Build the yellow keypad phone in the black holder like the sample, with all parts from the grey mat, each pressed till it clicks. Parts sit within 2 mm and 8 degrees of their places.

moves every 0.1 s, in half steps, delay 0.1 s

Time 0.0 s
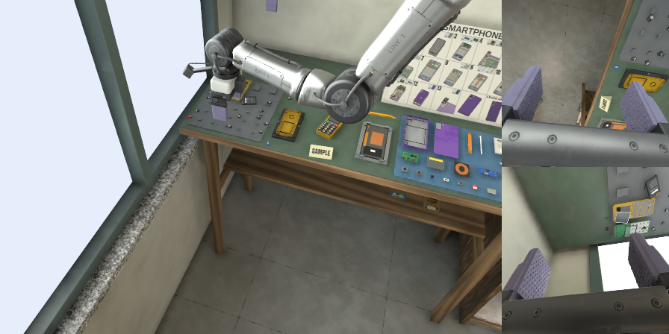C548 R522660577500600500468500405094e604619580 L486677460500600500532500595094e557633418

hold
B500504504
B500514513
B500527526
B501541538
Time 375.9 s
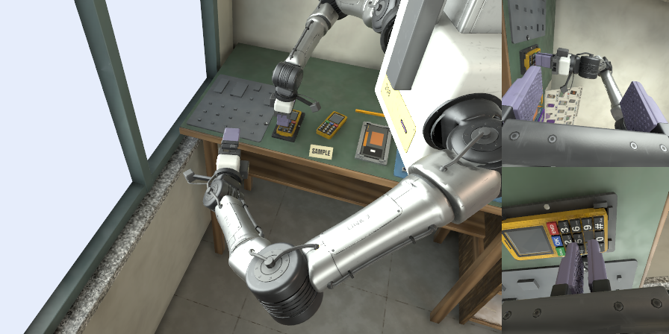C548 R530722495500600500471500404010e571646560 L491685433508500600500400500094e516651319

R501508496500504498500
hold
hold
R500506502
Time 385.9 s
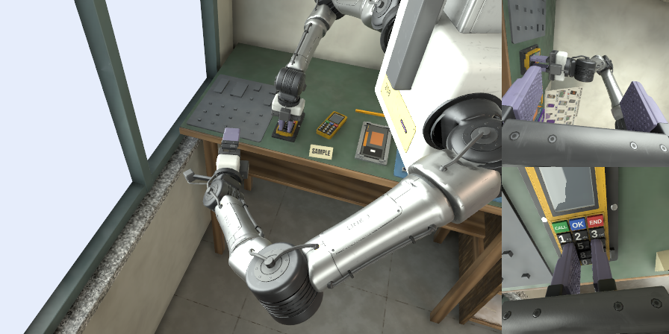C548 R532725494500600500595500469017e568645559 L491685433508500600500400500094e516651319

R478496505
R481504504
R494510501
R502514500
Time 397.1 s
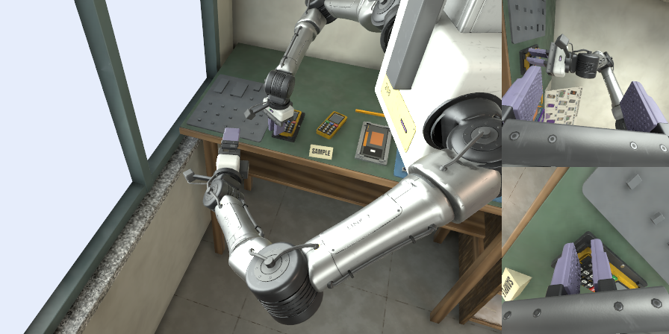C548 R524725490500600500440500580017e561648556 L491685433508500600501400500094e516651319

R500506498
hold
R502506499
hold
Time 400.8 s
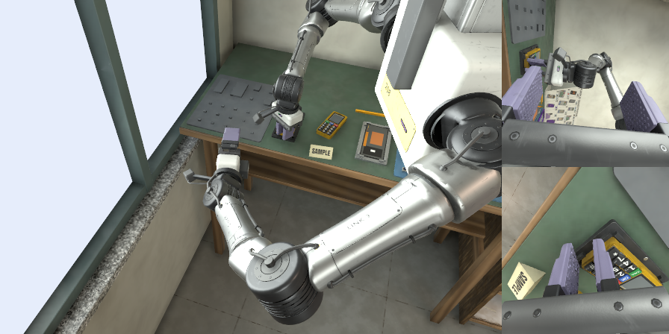C548 R530726486500600500441500581021e561650555 L491685434508500600500400500094e516651319

hold
R500506500
R500500500
R500494500
R500490502
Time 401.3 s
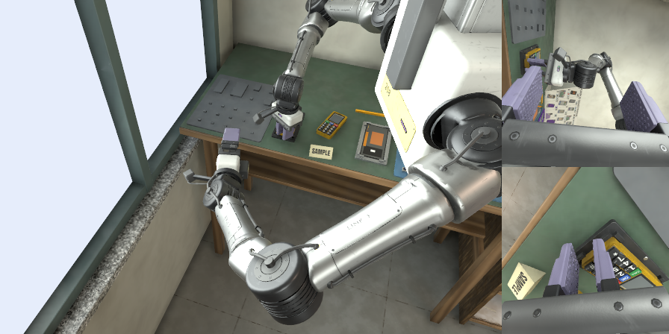C548 R530726486500600501441500581021e561650555 L491686433508500600500400500094e517651319

R492490508
R486494515
R489498514
hold
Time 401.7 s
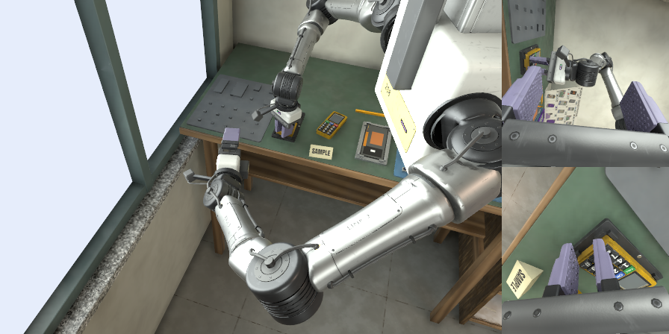C548 R529724487500600500441500581021e562648556 L491685433508500600500400500094e516651319

hold
hold
R509502490
R514502483
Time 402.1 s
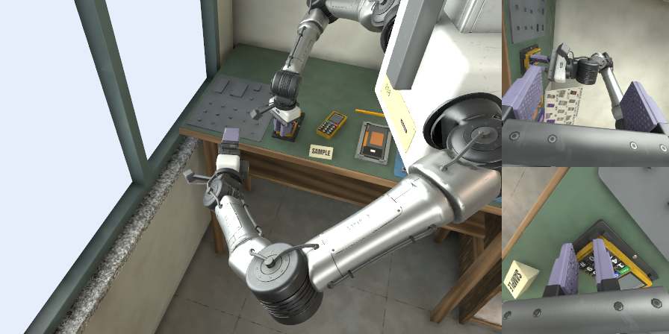C548 R528724488500600500441500581021e562648556 L491685433508500600501400500094e516651319

R512506484
R503508495
R500510500
R500510500
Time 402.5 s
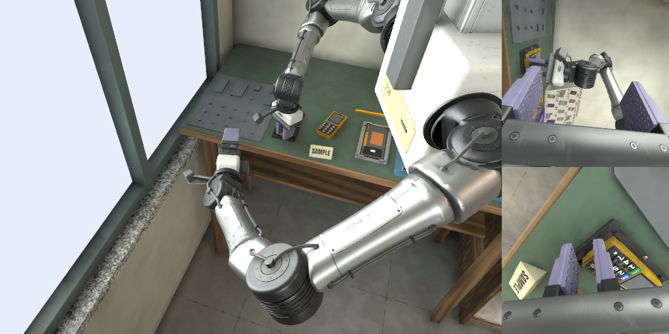C548 R530725486500600500441500581021e561650555 L491685433508500600500400500094e516651319

R500508500
R499506498
R497506497
R495506497
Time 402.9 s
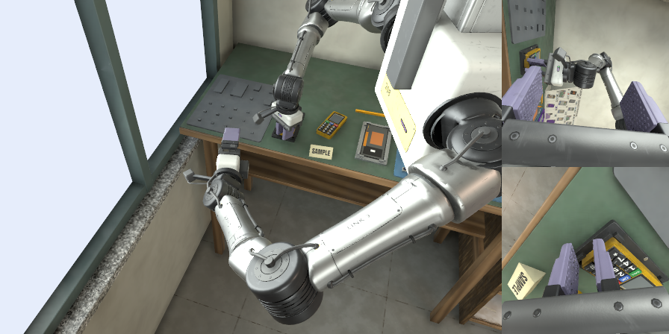C548 R530726486500600501441500581021e561650555 L491685434508500600500400500094e517651319

R495504495
R497502495
R497496497
R497488497
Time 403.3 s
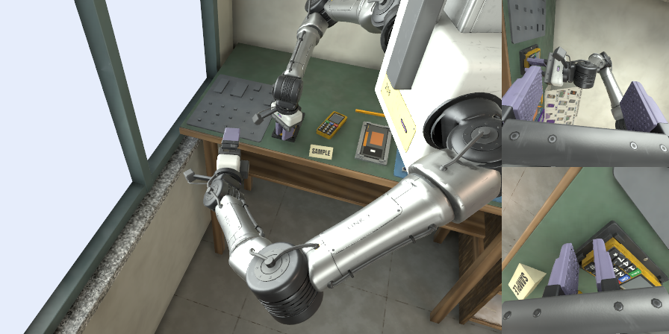C548 R530726485500600501441500581021e561651555 L491685434508500600500400500094e517651319

hold
hold
hold
hold
R500494502500512500500
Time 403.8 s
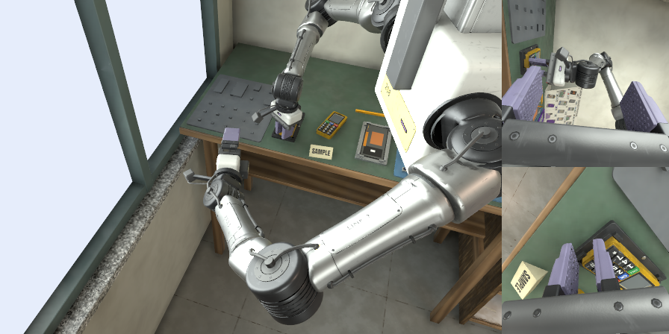C548 R530724485500600500441500581021e561650555 L491685433508500600500400500094e516651319

R501488506500526500500
R499490512500546500500
R498496516500564500500
R498500516500580500500
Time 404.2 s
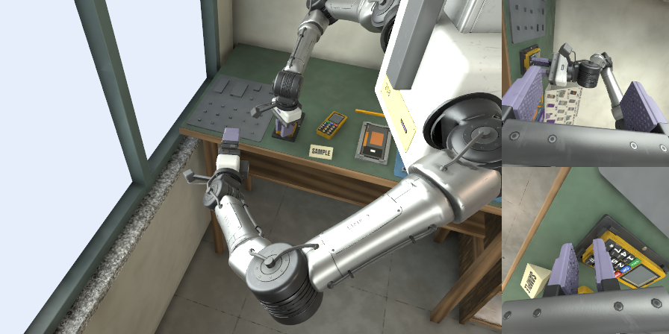C548 R530722486500600500457500590021e562649556 L491685433508500600501400500094e516651319

R498500518500588500500
R497500520500592500500
R497500522500592500500
R497500522500592500500
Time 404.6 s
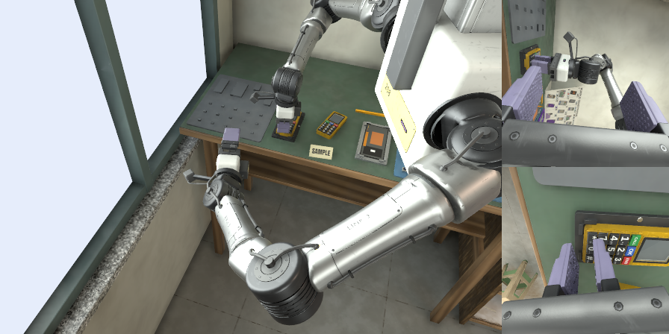C548 R529722490500600500517500599021e565648558 L491685433508500600500400500094e516651319

R499500520500592500500
R499500520500592500500
R497500520500590500500
R497500520500590500500
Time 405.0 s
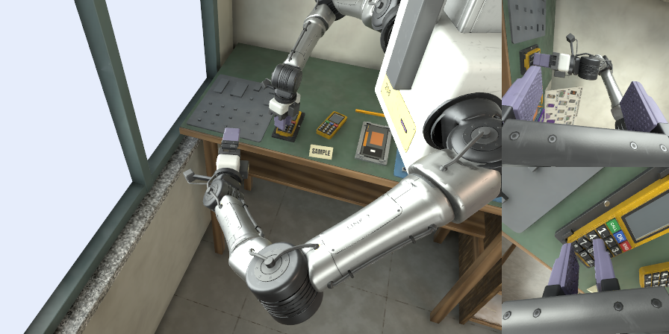C548 R529722494500600500574500567021e569646559 L491685433508500600500400500094e516651319

R497502520500588500500
R498504516500574500500
R499506512500556500500
R499508506500532500500
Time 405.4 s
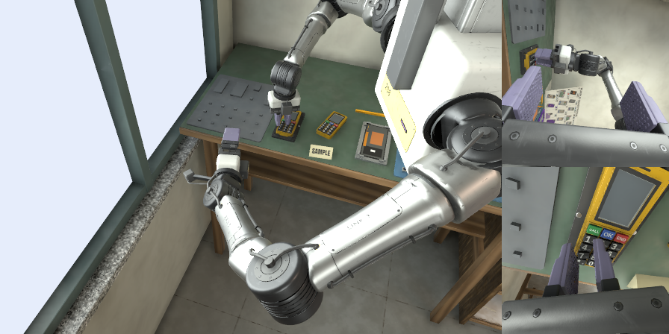C548 R528723499500600500599500513021e571644560 L491685433508500600500400500094e516651319

R499508504500514500500
R500506500500504500500
R500502500
hold
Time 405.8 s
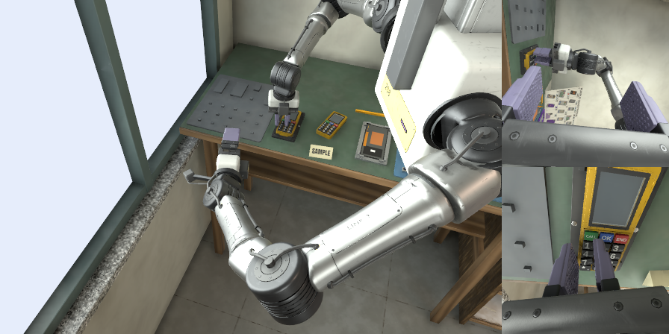C548 R528724499500600500600500497021e572645560 L491685433508500600500400500094e516651319

hold
R498502500500502500500
R499506498500504500500
R499506498500504500500
R500506500
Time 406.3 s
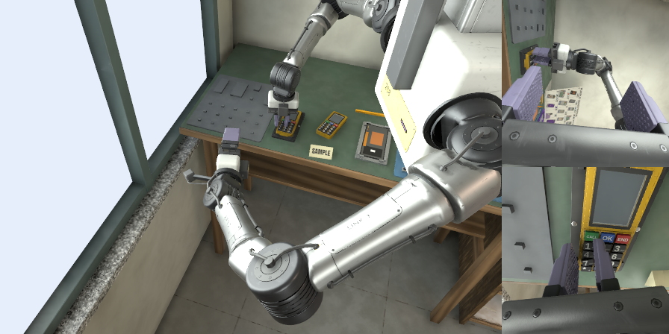C548 R528725499500600500600500495021e572645560 L491685433508500600500400500094e516651319

hold
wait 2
R500500500500500500489
hold
hold
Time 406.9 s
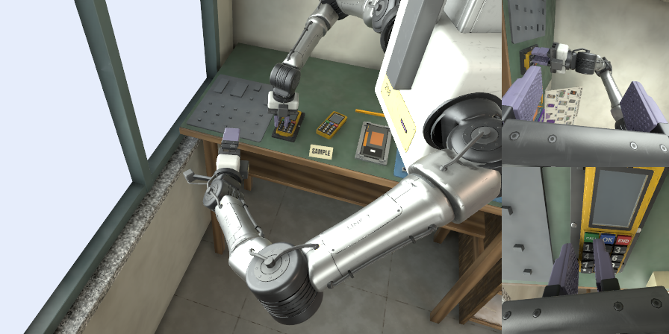C548 R528726499500600500600500495021e572646560 L491685433508500600500400500094e516651319

hold
hold
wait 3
R500496500
R500492500
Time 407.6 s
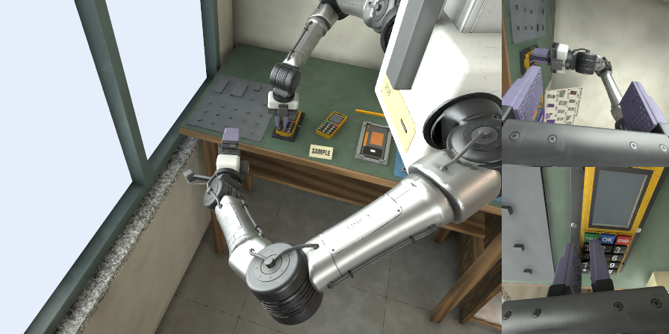C548 R528726499500600500600500495014e572646560 L491685433508500600500400500094e516651319

R500486500
R496484499500502500500
R482486498500510500500
R464492496500520500500
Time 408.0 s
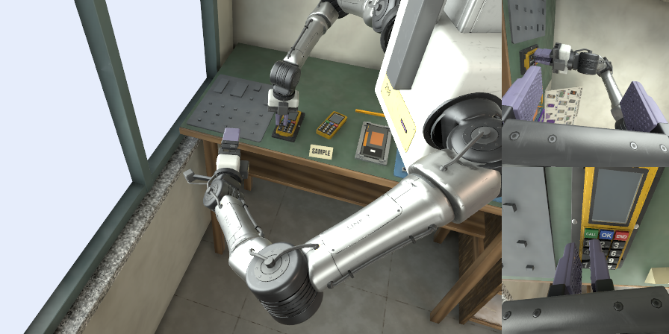C548 R528723499500600500600500494014e572645560 L491685433508500600500400500094e516651319

R440506494500532500500
R428516493500538500500e465538475
R446524494500528500500
R472522498502514500500
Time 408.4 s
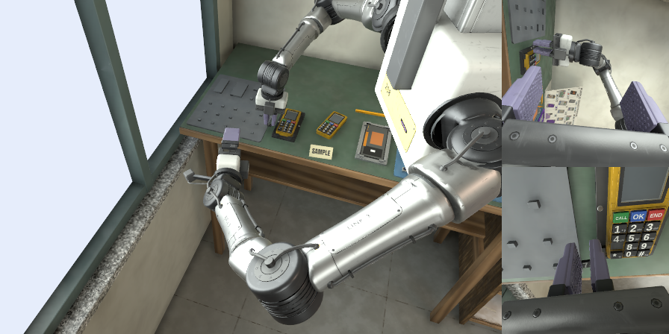C548 R517724498500600500597500474014e567650557 L491685433508500600500400500094e516651319

R494516501
hold
hold
hold
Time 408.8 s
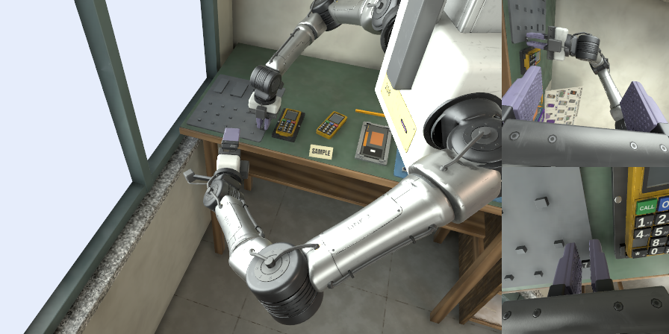C548 R513727498500600501595500468014e565653555 L491685433508500600500400500094e516651319

R500506500
R500514500498500500500
R500516500
R500512500
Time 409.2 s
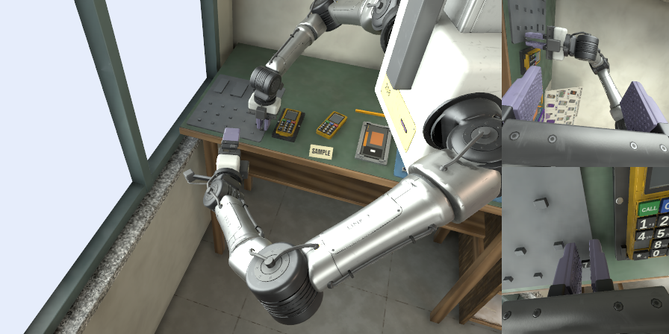C548 R513728498500600500595500468014e565654555 L491685433508500600500400500094e516651319

hold
R500502500500500500515
R500502500500500500503
hold
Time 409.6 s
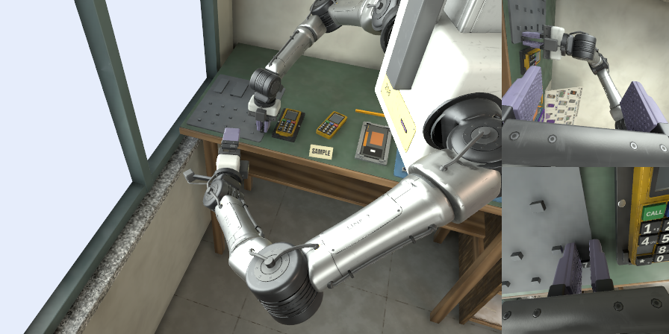C548 R513730498500600500595500468014e565654555 L491685433508500600501400500094e516651319

hold
R500500500
hold
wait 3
R500482500
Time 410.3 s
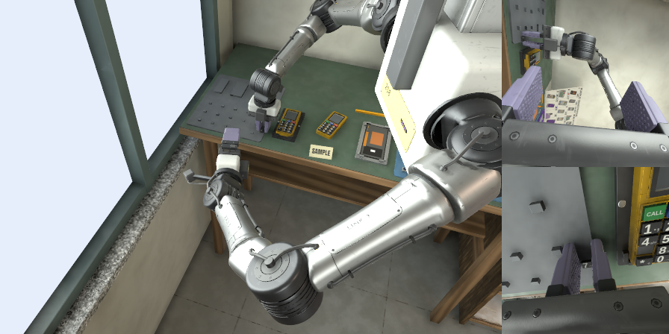C548 R513730498500600500595500468017e565655554 L491685433508500600500400500094e516651319

R502466499500500500504
R516462493
R534472487
R554486478500502500500
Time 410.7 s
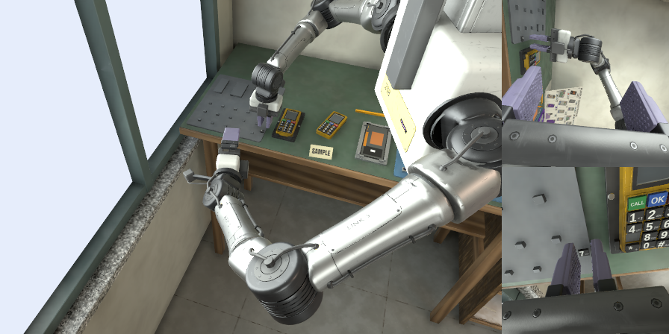C548 R515724497500600500595500468018e565652556 L491685434508500600501400500094e517651319

R566500472
R550508479
R525510489
R507506497
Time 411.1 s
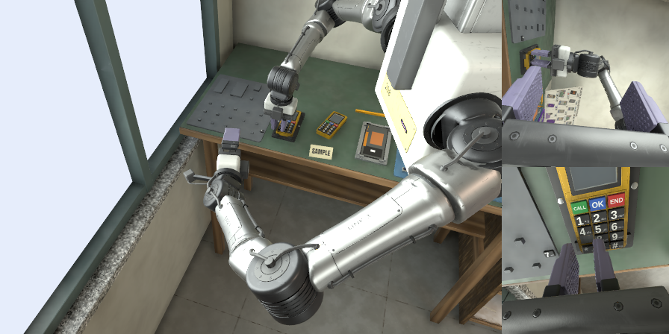C548 R526724493500600500594500467021e569651557 L491685433508500600500400500094e516651319

R502502499
hold
hold
R496500489500498500500
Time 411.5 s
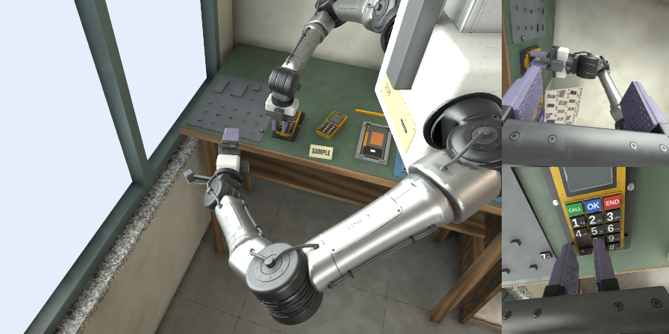C548 R527724492500600500595500467021e569651557 L491685433508500600500400500094e516651319

R494502480
R494504480500498500500
R496506489
R499506498
